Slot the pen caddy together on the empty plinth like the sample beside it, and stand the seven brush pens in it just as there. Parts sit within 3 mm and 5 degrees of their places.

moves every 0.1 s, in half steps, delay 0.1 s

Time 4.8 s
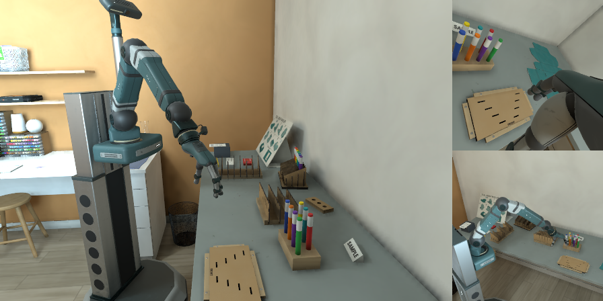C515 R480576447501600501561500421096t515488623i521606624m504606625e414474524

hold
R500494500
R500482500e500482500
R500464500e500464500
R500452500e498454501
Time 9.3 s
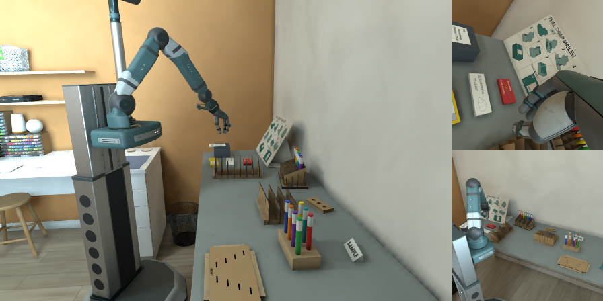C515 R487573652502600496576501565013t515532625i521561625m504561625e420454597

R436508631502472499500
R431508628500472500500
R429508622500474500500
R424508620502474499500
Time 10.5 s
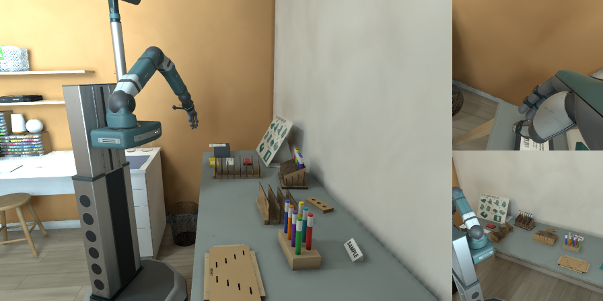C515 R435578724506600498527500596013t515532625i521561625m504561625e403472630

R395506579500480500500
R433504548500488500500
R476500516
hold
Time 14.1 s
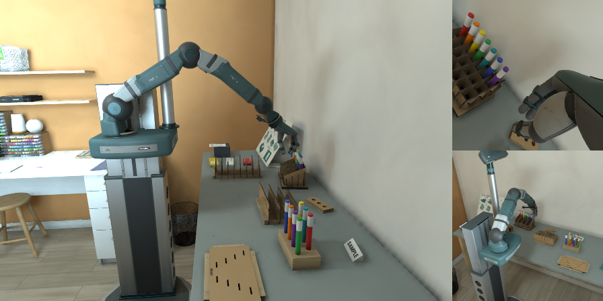C515 R562579546501600494598500519013t515532625i521561625m504561625e462477532

B504499486
R499500503 B502499493
B502499489
R501498502 B505499474
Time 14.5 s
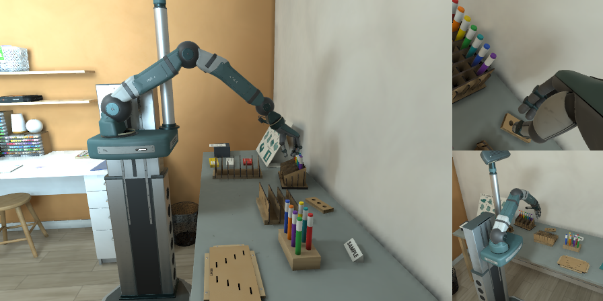C515 R563579540501600494599500516013t515532625i521561625m504561625e461477528

R500498494 B508499461
B509499461
B507499473
hold
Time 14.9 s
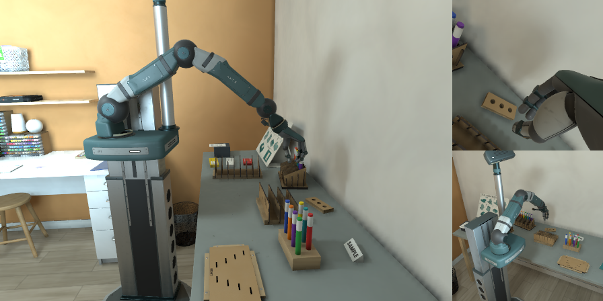C515 R562579516500600494600500505013t515532625i521561625m504561625e460476517

R500500506
hold
hold
hold
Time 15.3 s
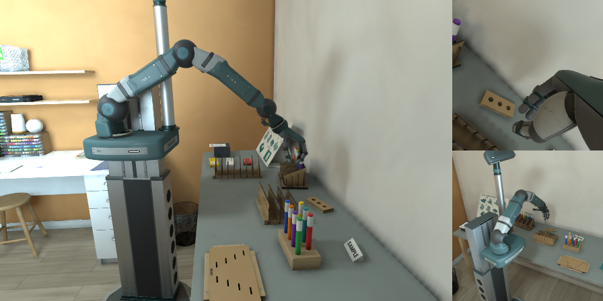C515 R562579517500600494600500505013t515532625i521561625m504561625e460477517

hold
hold
R500530494 B500500500
R500562487500502500500
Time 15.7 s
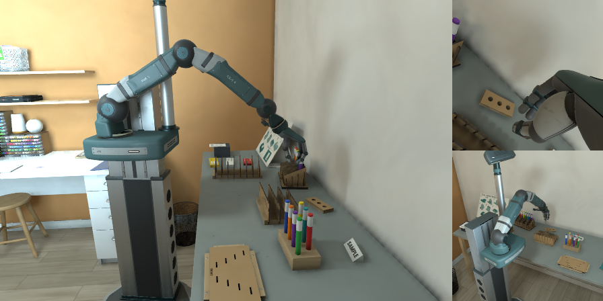C515 R562581517500600494600500505013t515532625i521561625m504561625e461478517

R499590484
R499606482500504500500
R498614480
R500610479499502498500
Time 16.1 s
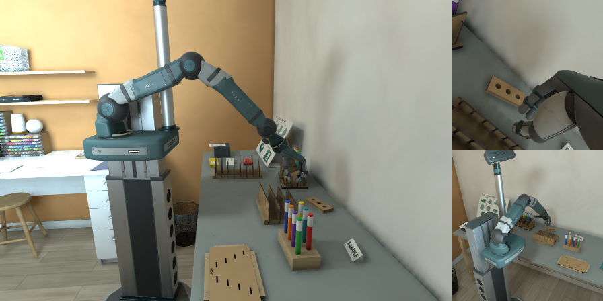C515 R562603513499600494600501502013t515532625i521561625m504561625e468491515

R500590487499502498500
R499562496t500506500i500495500m500496500
R497534499
Rt500506500i500495500m500495500
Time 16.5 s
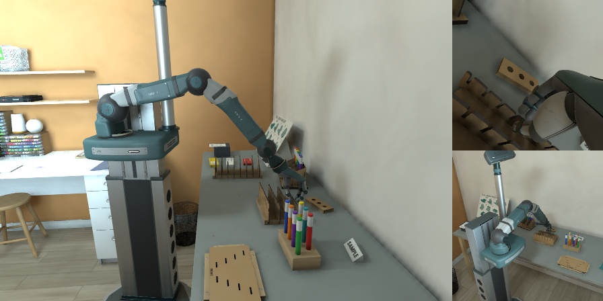C515 R562618511500600494600500502006t515536625i521558625m504558625e471502514

R500502500t500506500i500495500m500495500
Rt500505500i500495500m500495500
Rt500502499m500499500
R498500501t501506498i500498499
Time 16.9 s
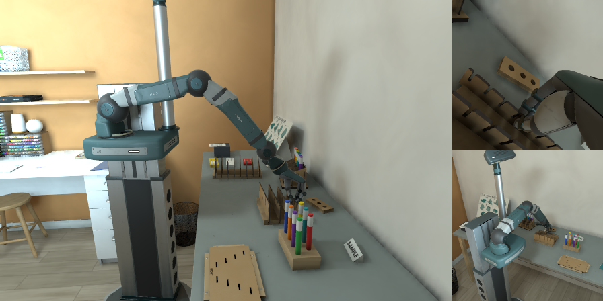C515 R562618511500600494600500502001t515538625i521554626m504555626e471503514

Rt501511496i500496497m500499498
Rt501512496i499495497m500498498
R500494500i499494497m500496498
R498470501i499493498
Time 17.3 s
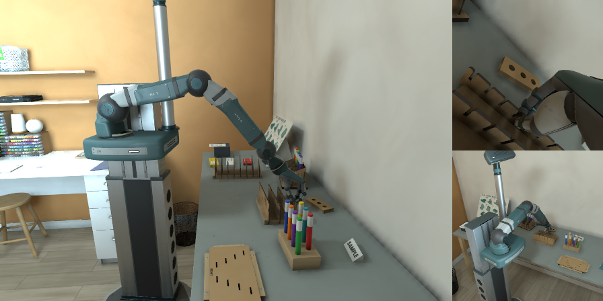C515 R562618511500600494600500502000t515541624i521555625m504556625e471502514

R494440500
R477412501499500504500
R452400500500500508500
R423414501500498513500
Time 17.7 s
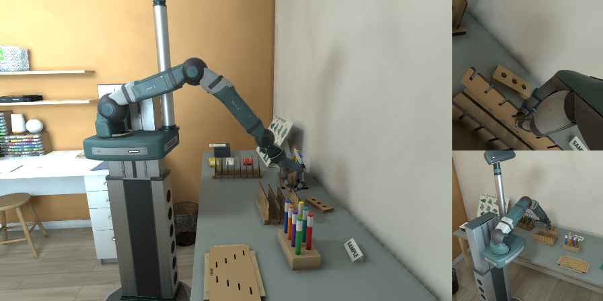C515 R556601511498600494600502502000t515540624i521555626m504555625e465486514

R398438502500498519500
R385464502500498521500
R377482502500498521500
R375494503501498523500
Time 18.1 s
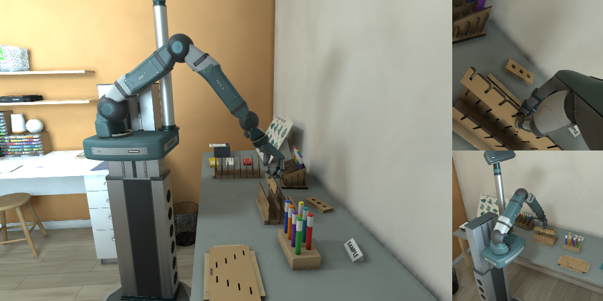C515 R532592512485599493599515503000t515540624i521555626m504555625e454469515

R376500505501498523500
R382502505500498521500
R392500504500498519500
R417500503501498516500
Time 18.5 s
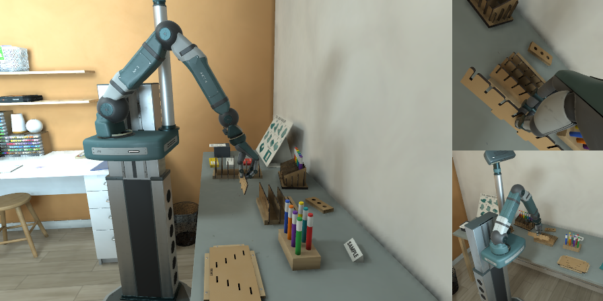C515 R506592513471596493596529505000t515540624i521555626m504555625e445459515

R444502503500498513500
R473502500
R492500500
hold
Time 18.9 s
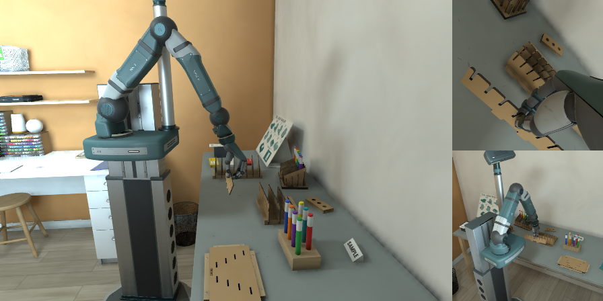C515 R498592513466594493594534505000t515540624i521555626m504555625e443457515

hold
hold
B505500500
B514500500
B524500501
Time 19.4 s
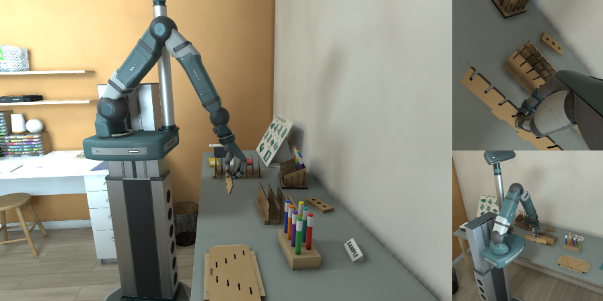C515 R498592511466594493594534505000t515540624i521555626m504555625e442458512

B534500503
B542500504
B549500503
B556501502
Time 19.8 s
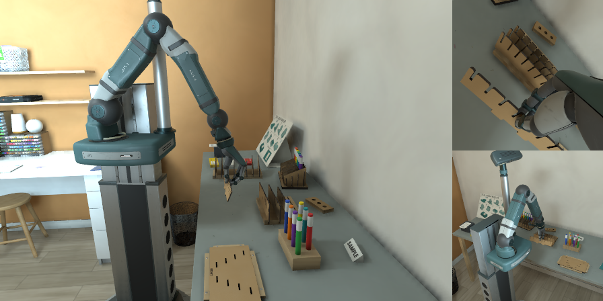C515 R496592493466594493594534505000t515540624i521555626m504555625e441458495

B561501502
B564500500
B567500499
B568500501
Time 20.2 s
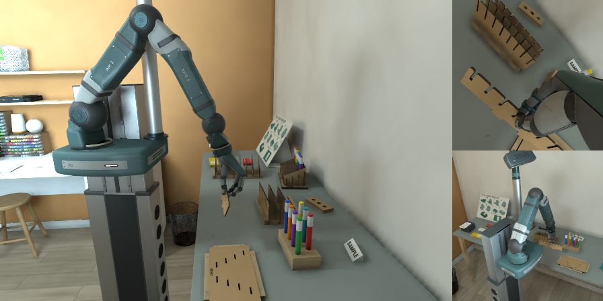C515 R494592465466594493594534505000t515540624i521555626m504555625e438458467

B567501501
B565500500
B561500499
B556500499
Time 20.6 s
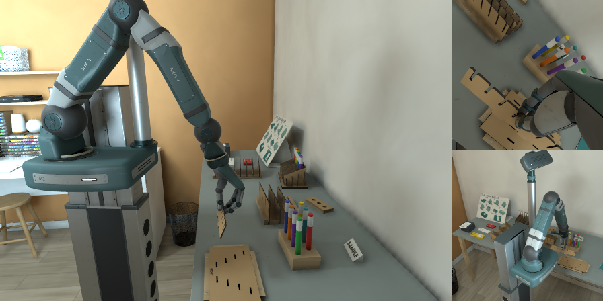C515 R491592437466594493594534506000t515540624i521555626m504555625e435458439

B550500500
B542500500
B533500500
B524500500
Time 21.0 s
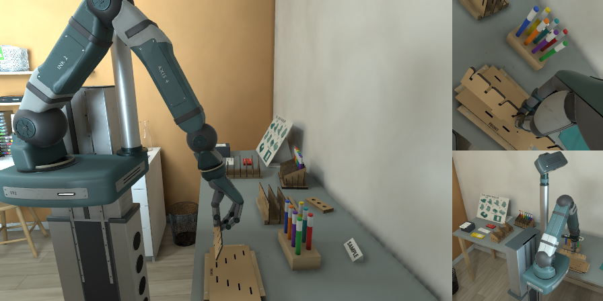C515 R489592418466594493594534506000t515540624i521555626m504555625e433458420

B515500500
hold
hold
hold
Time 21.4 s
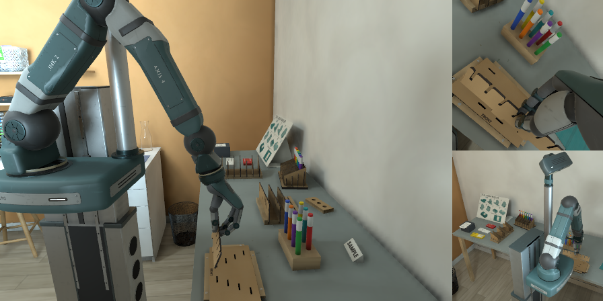C515 R489592414466594493594534506000t515540624i521555626m504555625e433458416

hold
hold
hold
hold
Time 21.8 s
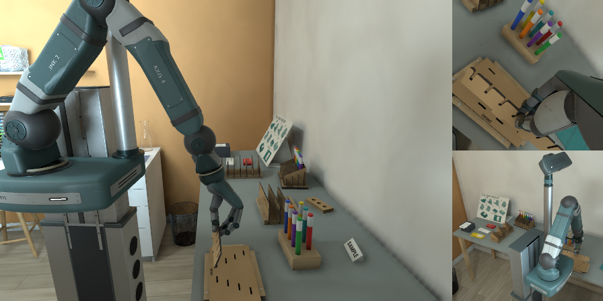C515 R489592414466594493594534506000t515540624i521555626m504555625e433458416

R500522506499500498500
R499546511501500496500
R499568517501500496500
R498576521501500496500
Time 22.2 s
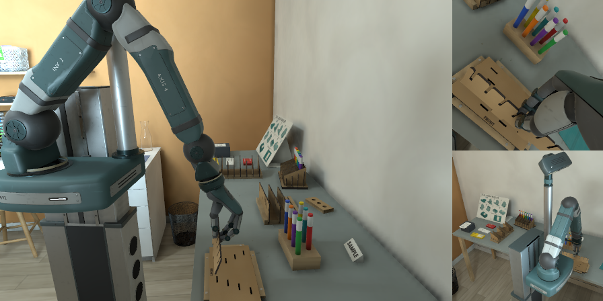C515 R488601416468595493594532506000t515540624i521555626m504555625e439463417

R497562518501500496500
R497542511501500496500
R498520507
hold
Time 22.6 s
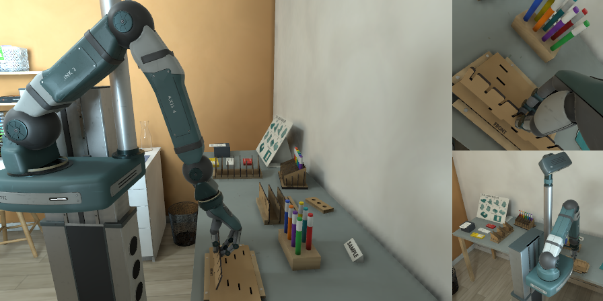C515 R488611419470595494595530506000t515540624i521555626m504555625e445470418

hold
R500500500
R500504500
R502524499
R504540501499502498500
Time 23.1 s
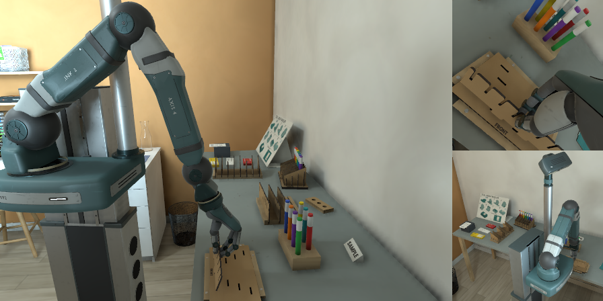C515 R488612419471595494595530506000t515540624i521555626m504555625e446472418

R506532500
R506514500
R506504500
R506502500500500500500
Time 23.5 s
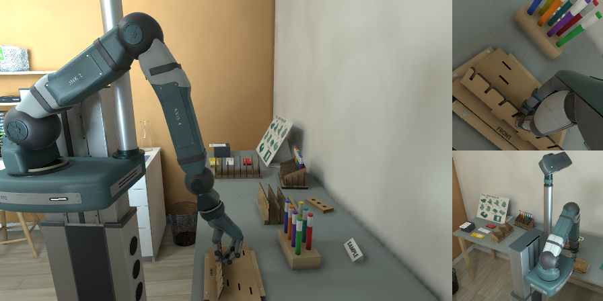C515 R490618419471596494596529506000t515540624i521555626m504555625e449476418

R504502501t501509497i500492497m500497499
hold
R500500500
hold
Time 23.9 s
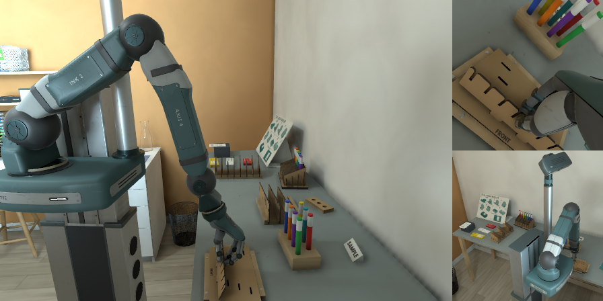C515 R491618419471596494595529506000t515540624i521554626m504555625e450476418

R498500501499500496500
R492498500499502484500
R484496501499504471500
R481498500501504468500
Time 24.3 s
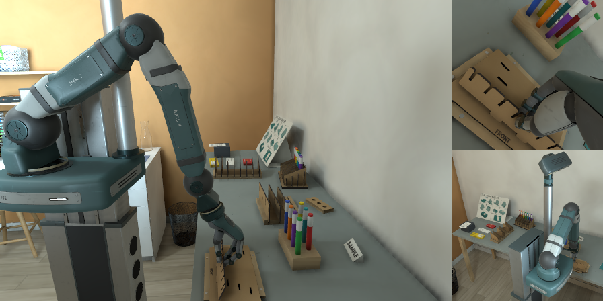C515 R490618419479598495598521505000t515540624i522554626m504555625e449475418

R483500499502504472500
R487502500502502479500
R489502499501502483500
R491504499500502487500
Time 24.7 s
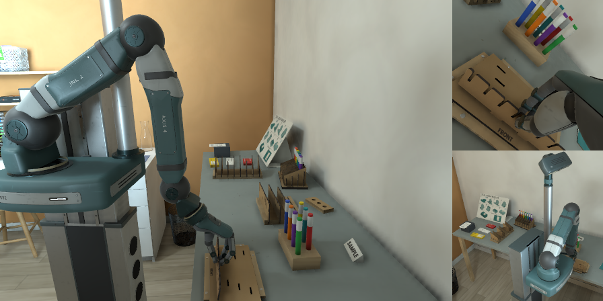C515 R487618419498600495600502502000t515540625i522554625m504555625e450477417

R494504500501502491500
R494504500500500494500
R496504501500500494500
R498502501
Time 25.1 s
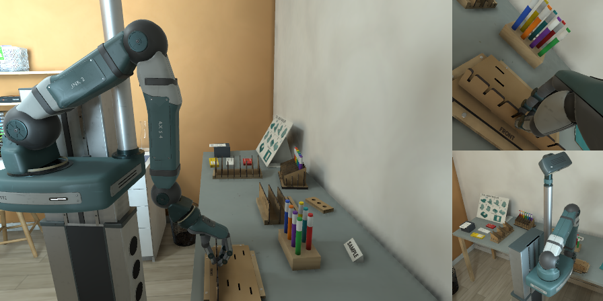C515 R486619419505600496600495502000t515540625i522554625m504555625e452480417

hold
hold
Rt500507498i499494498
R500498500t500502499i500498499m500499499
Rt500499500i500501500m500501500
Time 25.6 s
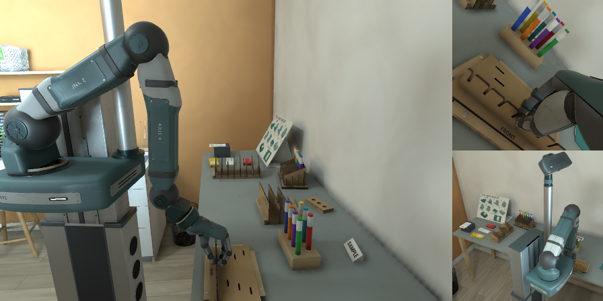C515 R486619419506600496600494501000t515540625i521554625m504555625e452480417

Rt500497500i500504500m500504500
Rt500496500i500505500m500506500
Rt500493500i500507500m500506500
Rt500495500i500504500m500503500
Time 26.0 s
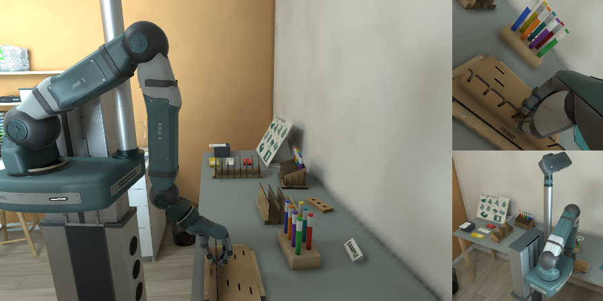C515 R486619419506600496600494501008t515536625i521558625m504560625e452479417

R500482500
R500450500
R506416500
R518388503
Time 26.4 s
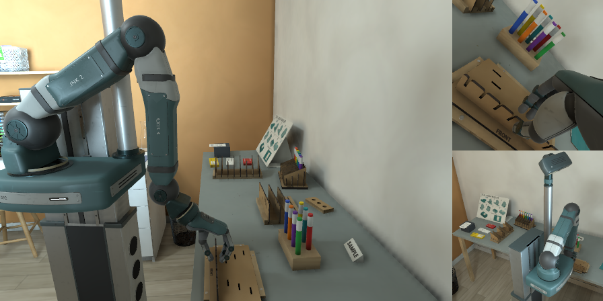C515 R486611419506600496600494501014t515532625i521561625m504562625e445470417

R542384508501498502500
R569396514501498504500
R597422522501498504500
R618450528503496503500
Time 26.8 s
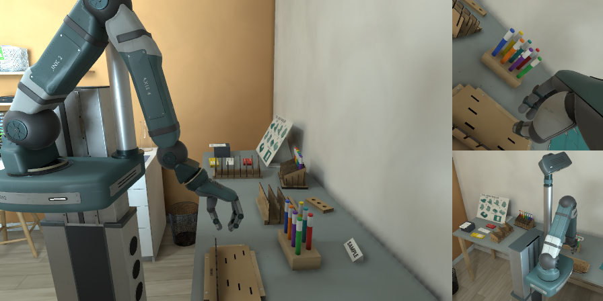C515 R498588421505600497600495502014t515532625i521561625m504562625e431456419

R627476532503496503500
R628492536503496503500
R626498541503496501500
R620500542503496501500
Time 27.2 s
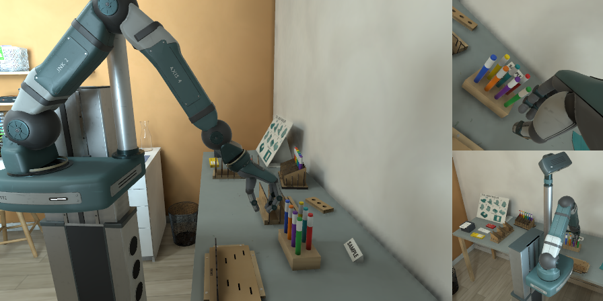C515 R526583428501600499600499505014t515532625i521561625m504562625e441465423

R600502538503498501500
R572502530502498499500
R541502519
R514500506
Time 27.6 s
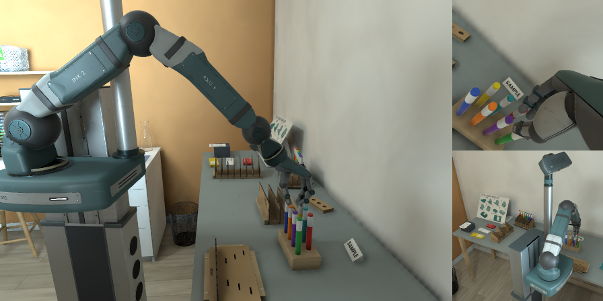C515 R545583436500600500600500507014t515532625i521561625m504562625e449475425

R503500501
hold
R500500500500500500500
hold
